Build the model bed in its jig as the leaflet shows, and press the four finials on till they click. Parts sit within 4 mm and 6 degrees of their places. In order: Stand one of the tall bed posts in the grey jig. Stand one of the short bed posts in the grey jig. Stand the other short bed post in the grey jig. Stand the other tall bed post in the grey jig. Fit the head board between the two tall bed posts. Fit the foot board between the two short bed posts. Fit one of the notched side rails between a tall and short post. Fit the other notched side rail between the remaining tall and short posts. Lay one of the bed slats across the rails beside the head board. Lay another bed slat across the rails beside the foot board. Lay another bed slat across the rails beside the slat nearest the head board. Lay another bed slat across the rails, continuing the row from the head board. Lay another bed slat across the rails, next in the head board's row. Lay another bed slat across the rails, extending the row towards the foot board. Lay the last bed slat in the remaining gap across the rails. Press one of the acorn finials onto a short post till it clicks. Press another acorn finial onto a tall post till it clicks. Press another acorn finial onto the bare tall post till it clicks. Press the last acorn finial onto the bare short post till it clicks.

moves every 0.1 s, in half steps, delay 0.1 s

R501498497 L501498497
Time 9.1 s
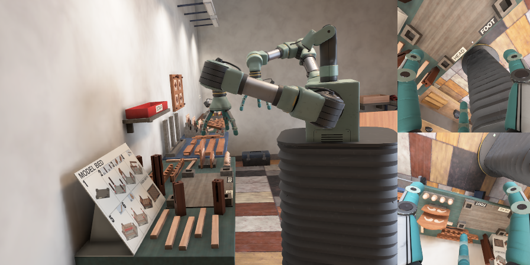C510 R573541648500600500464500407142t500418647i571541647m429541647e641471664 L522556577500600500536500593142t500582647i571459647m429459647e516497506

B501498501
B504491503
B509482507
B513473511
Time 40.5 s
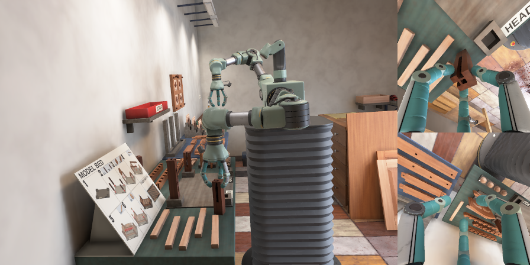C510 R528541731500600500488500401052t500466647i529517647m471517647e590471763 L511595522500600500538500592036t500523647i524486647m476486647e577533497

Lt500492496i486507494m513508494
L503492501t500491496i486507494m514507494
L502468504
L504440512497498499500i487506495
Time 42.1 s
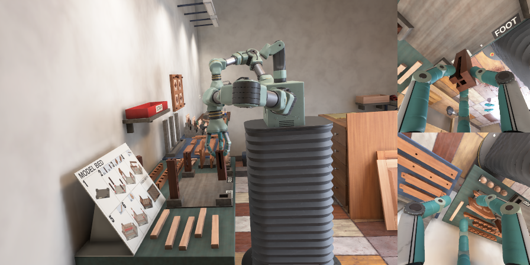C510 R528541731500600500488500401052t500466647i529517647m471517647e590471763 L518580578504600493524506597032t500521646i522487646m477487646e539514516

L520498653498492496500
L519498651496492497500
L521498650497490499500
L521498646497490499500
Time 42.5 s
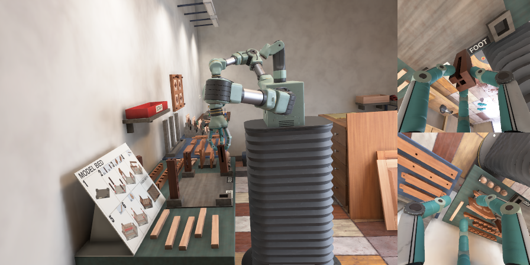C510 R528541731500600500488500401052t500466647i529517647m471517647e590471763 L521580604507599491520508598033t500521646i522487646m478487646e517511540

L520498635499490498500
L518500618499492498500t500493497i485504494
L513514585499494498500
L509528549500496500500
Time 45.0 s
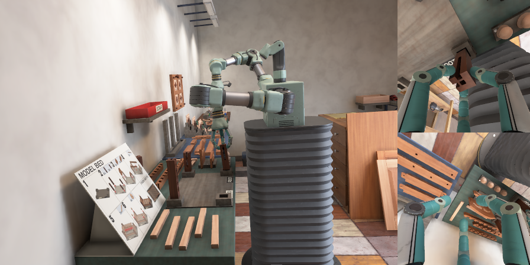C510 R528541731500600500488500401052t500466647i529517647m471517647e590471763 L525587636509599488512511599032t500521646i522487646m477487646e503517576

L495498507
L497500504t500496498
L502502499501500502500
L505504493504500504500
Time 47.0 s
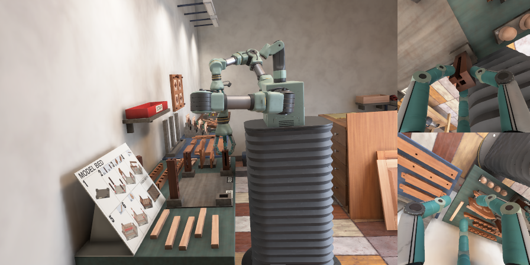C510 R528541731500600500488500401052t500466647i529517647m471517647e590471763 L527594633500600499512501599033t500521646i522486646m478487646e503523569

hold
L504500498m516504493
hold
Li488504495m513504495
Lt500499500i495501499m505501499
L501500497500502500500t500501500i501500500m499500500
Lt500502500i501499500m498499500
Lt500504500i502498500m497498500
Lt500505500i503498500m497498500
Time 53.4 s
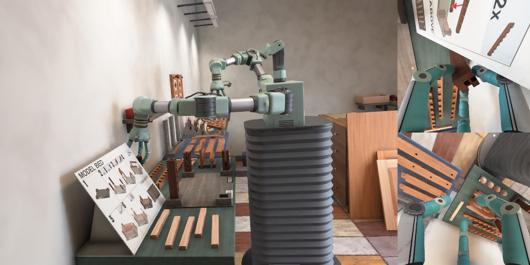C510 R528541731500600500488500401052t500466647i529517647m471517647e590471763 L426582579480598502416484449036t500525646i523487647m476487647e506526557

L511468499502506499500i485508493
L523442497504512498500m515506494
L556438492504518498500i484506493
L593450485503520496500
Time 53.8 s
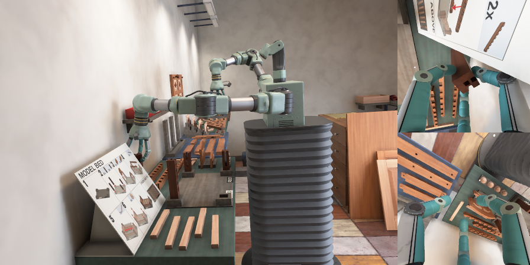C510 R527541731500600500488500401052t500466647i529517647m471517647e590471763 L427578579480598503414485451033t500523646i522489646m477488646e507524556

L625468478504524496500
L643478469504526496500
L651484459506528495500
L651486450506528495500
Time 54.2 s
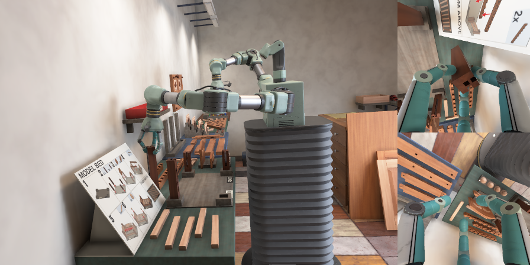C510 R528541731500600500488500401052t500466647i529517647m471517647e590471763 L446571576483598508408487463033t500523645i522488646m477488646e517521536

L646486439505528493500
L642488430505528493500
L638488423506528495500
L635488418507528496500
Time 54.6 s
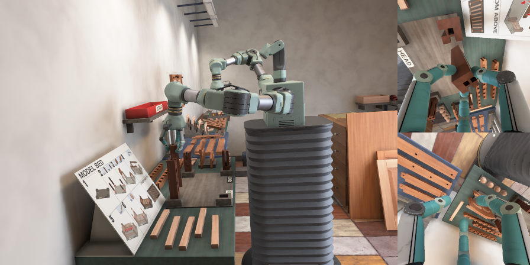C510 R528541731500600500488500401052t500466647i529517647m471517647e590471763 L472569566487598513403490479033t500523645i522488646m477488646e535522517

L634486414507528496500
L632486415507528496500i484505493m516505494
L626488420505526497500
L612490429505522497500
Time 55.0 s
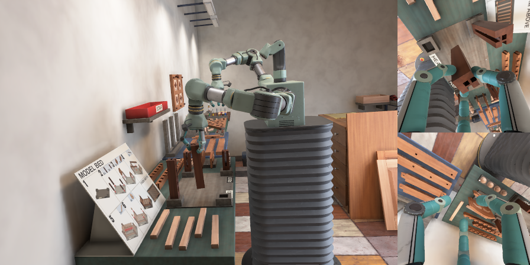C510 R528540731500600500488500401052t500466647i529517647m471517647e590471763 L495567551491598519400492495033t500523645i522488646m477488646e558525503

L585506447505518497500
L555524466504514498500
L528526484501510497500
hold
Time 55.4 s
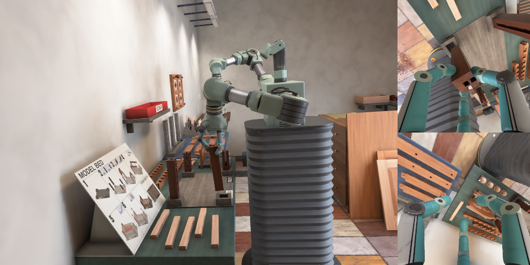C510 R528540731500600500488500401052t500466647i529517647m471517647e590471763 L512568540494597523401492507033t500522645i522488646m477487646e576530498

L504502500
Lt500493498i483504494
hold
hold
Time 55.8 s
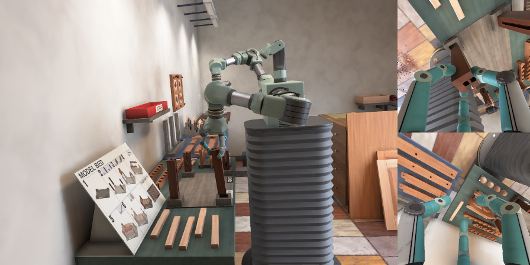C510 R527541731500600500488500401052t500466647i529517647m471517647e590471763 L513570539496597523401493510033t500522645i522488646m477487646e577530497

hold
L502496504496502497500
L504498503494504496500i483506493m516505494
L504498504494506496500
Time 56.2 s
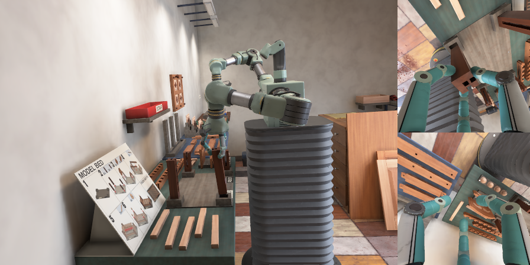C510 R528540731500600500488500401052t500466647i529517647m471517647e590471763 L513570539496597523401494510033t500522646i522487647m477487646e577530497

L504498503496504497500
L504496503
hold
hold
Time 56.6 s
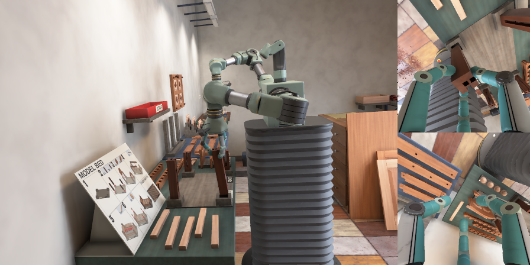C510 R528541731500600500488500401052t500466647i529517647m471517647e590471763 L513571540499598520401496512033t500522646i522487647m477487646e575530498

hold
L503498501
L501502502498500501500t500495498i483505493
L501506502
L501510502
L503508501
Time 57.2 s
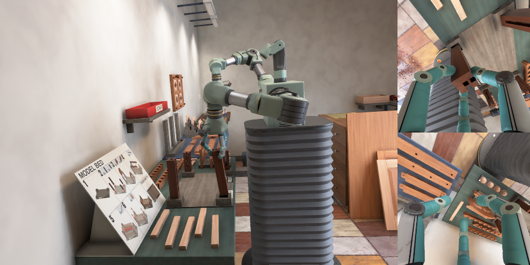C510 R528541731500600500488500401052t500466647i529517647m471517647e590471763 L513571540498598519401496512033t500522646i522487647m477487646e575530498

L499506498
L498502496
L495500494
L493498495
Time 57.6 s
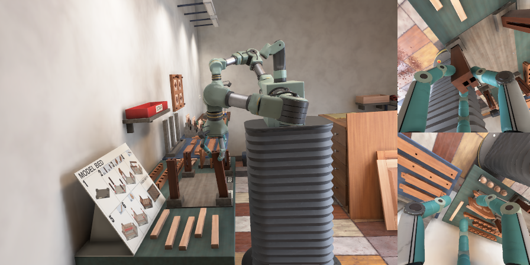C510 R528541731500600500488500401052t500466647i529517647m471517647e590471763 L513573539498598519401496512033t500522646i522487647m477487646e575530498

L494498496
L499500498498500501500
L505500502497500504500
L510502506496500504500t500496498i482505492m517504493
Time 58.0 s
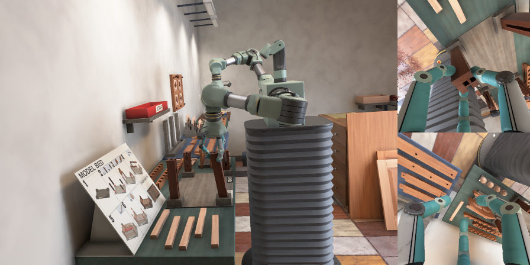C510 R528541731500600500488500401052t500466647i529517647m471517647e590471763 L511574538499598519401496512033t500522646i522487647m477487646e575530498

L512502510495500507500
L512502510495500507500
L513502509495498507500
L513502509
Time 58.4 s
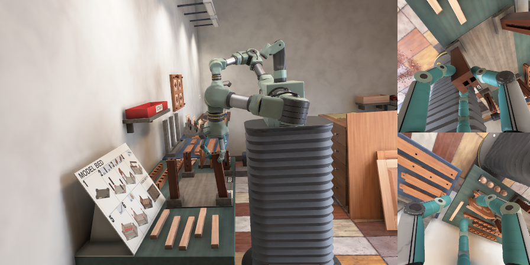C510 R528541731500600500488500401052t500466647i529517647m471517647e590471763 L513575539495599516401493513033t500522646i522487646m477487646e577530498

L513502509496500504500
L512502510496500506500
L512502510496500506500
L513504509496500506500
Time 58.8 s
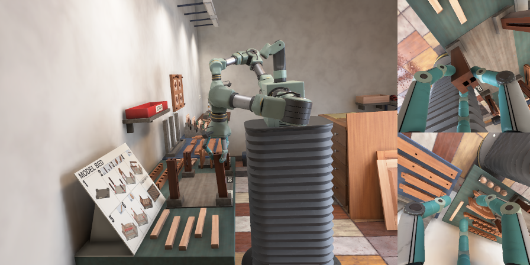C510 R528541731500600500488500401052t500466647i529517647m471517647e590471763 L514576541492599514401490512033t500522646i522487646m477487646e578531497

L513504509496500504500
L513504509496500504500
L509506509497500504500
L508508507
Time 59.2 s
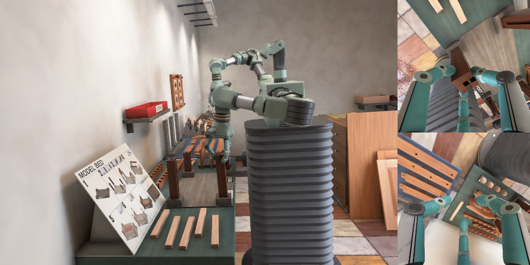C510 R528541731500600500488500401052t500466647i529517647m471517647e590471763 L516577542489599511402488512033t500522646i522487646m477487646e580531497

L506510504499500503500
L505510502
L503508501
L503506501
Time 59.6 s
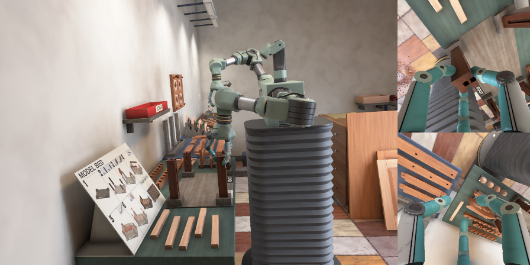C510 R528541731500600500488500401052t500466647i529517647m471517647e590471763 L517579543487599511402486513033t500522646i522487646m477487646e582531497

L503504501
hold
hold
Lt500497499i485505494m515505495
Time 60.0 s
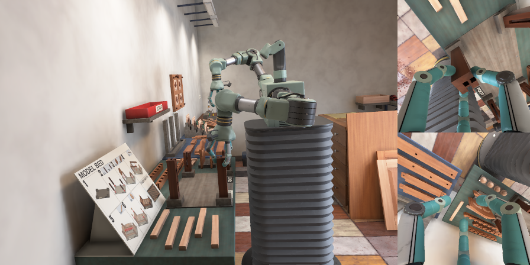C510 R528541731500600500488500401052t500466647i529517647m471517647e590471763 L517580543487599511402486513033t500522645i522487646m477487646e582532497

L500498500500502500500t500499500i493502498m507502498
Lt500501500i500499500m500499500
Lt500502500i501499500m499499500
Lt500503500i502498500m498498500
Lt500504500i503498500m497498500
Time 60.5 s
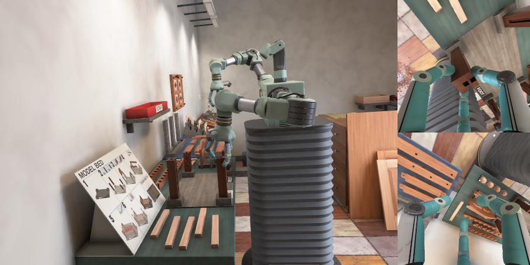C510 R528541731500600500488500401052t500466647i529517647m471517647e590471763 L517580543487599511402486513037t500524646i523487647m475486647e582532497

Lt500506500i504497500m496497500
hold
L503492501t500504501i502499500m499500500
L503472501
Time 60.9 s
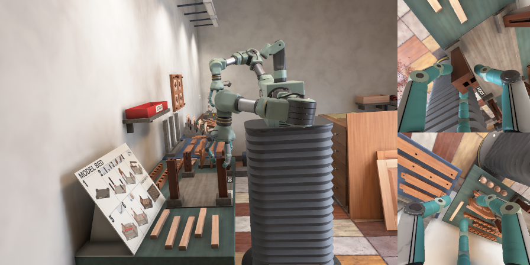C510 R528541731500600500488500401052t500466647i529517647m471517647e590471763 L517580543488599511402486513047t500530646i527484647m471483647e582532497

L502444504t500498501i497502500m504502500
L501420515499500498500t500498499i497502499m503501499
L497410535496500497500t500494498i492505498m507504498
L492428573496500496500t500498500i499501500m501501500
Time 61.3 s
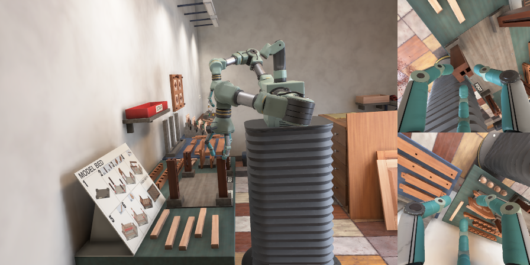C510 R528540731500600500488500401052t500466647i529517647m471517647e590471763 L517571544488599511402486513042t500529646i525485646m474485646e580531497

L487454609t500495499i495503498m505503498e387458533
L484484635497498495500t500501501i502499501m499499501e372454543
L484502644
L485512646498500496500t500503501
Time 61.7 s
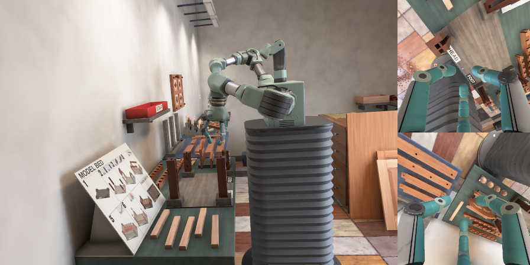C510 R528541731500600500488500401052t500466647i529517647m471517647e590471763 L514564563490599508401489513036t500526646i522487646m477487645e562524502

L486516648498500496500
L485516646
L483516647498498496500
L482516645
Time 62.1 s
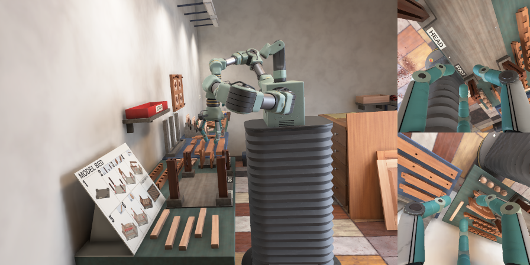C510 R528541731500600500488500401052t500466647i529517647m471517647e590471763 L511567588492600506401492513039t500528647i524486646m476486646e537519516

L483516647498500496500
L483516647499500498500
L485516646499500498500
L484516644499498498500
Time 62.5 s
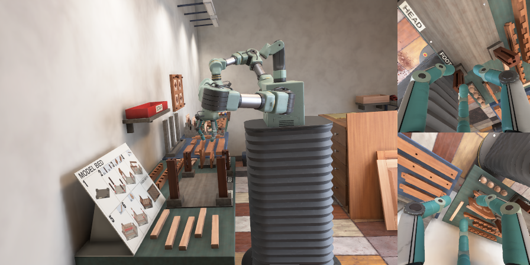C510 R528541731500600500488500401052t500466647i529517647m471517647e590471763 L508570614495600505401494513039t500528647i524486646m476486646e516518539

L483516642498498496500
L483514642
L483516642497500499500
L483516642497500499500
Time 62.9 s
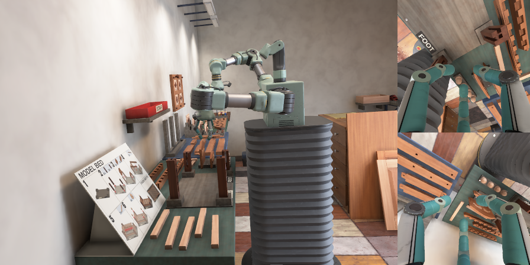C510 R528541731500600500488500401052t500466647i529517647m471517647e590471763 L504573640497600503401496512039t500528647i524486646m476486646e504519565

L483516642
L483516642499500498500
L484514639499500498500
L485512628499500498500
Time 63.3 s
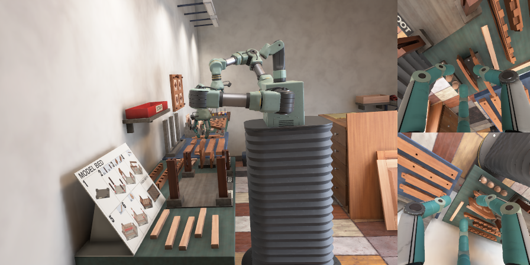C510 R528541731500600500488500401052t500466647i529517647m471517647e590471763 L501576666498600501401498512039t500528647i524486646m476486646e501520592

L487512614499500498500
L490520583
L493526555500500500500
L497520526
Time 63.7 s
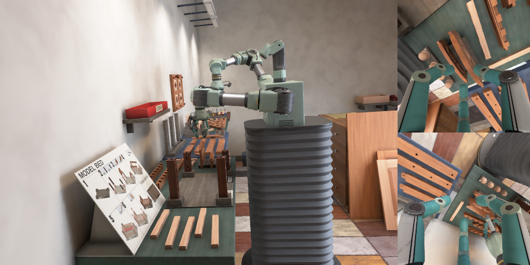C510 R528541731500600500488500401052t500466647i529517647m471517647e590471763 L499580685500600499401500512039t500528647i524486646m476486646e505521614

hold
L502500499
hold
hold
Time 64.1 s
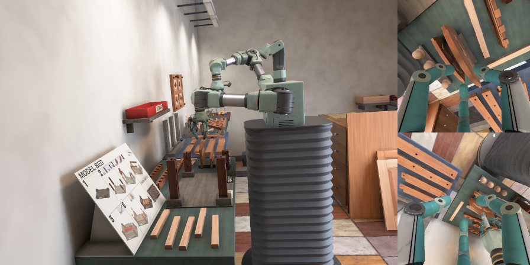C510 R528541731500600500488500401052t500466647i529517647m471517647e590471763 L498582688500600499401500512039t500528647i524486646m476486646e506523618

hold
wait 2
L502496495
hold
hold
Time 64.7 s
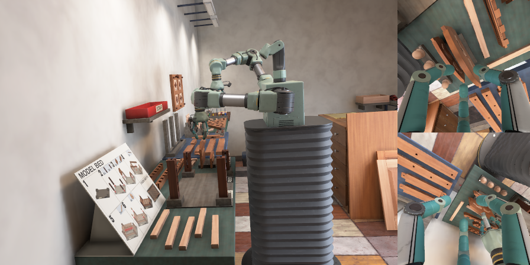C510 R528541731500600500488500401052t500466647i529517647m471517647e590471763 L498582688500600499401500512039t500528647i524486646m476486646e506523618

hold
L503510496502498499500
L505522497
L505534497
L504536498t500496500i497502500m503502500
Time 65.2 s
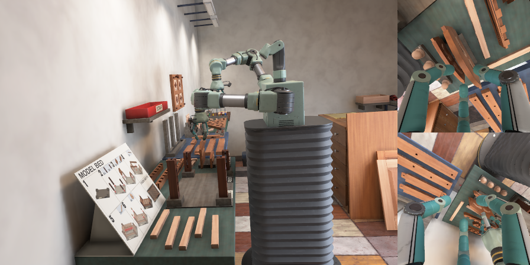C510 R528541731500600500488500401052t500466647i529517647m471517647e590471763 L498584687500600500401500511039t500528647i524486646m476486646e506524617

L504532498t500488500i490506500m510506500
L503522496t500488500i490506500
L503512496t500489500i490506500m510506500
L501504497t500497499i496502499m503502499
